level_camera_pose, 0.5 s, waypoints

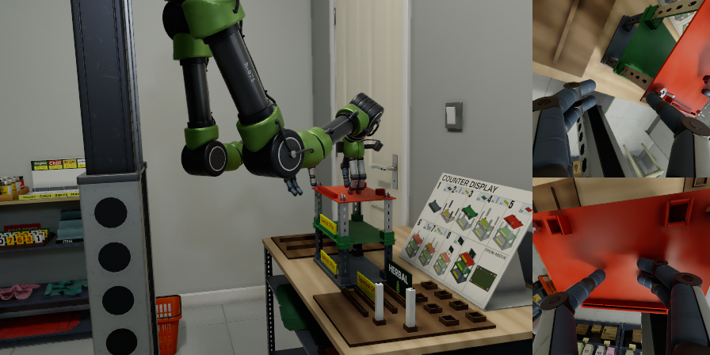R 234 215 1294, -2 99 16, 19 16 -97, 41, tips 0 -30 145, 12 29 147, -12 29 147. L 114 237 1442, 27 90 -35, 55 -44 -71, 66, tips 0 42 146, 12 -41 147, -12 -41 146. Base. Camera 474, 0 14 99, 100 3 0
R559554574498599516519516403041t500500500i500500500m500500500 L528559610527590465555456429066t500500500i500500500m500500500 B500500500

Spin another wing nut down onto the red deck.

R558558573497599517519517403052i500512502m500510503 L538559609527590465555456429064t500498500m500499500 B500501500
